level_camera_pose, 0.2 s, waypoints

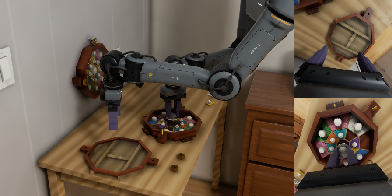R 105 659 1287, 1 100 0, -92 1 -40, 26. L -111 580 1092, 0 100 0, -2 0 -100, 94. Base. Camera 719, 0 42 91, 100 0 0
R526665572501600500408501460026 L472645523500600500498500400094 B500500500

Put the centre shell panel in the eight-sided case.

R526665571500600500408500460000
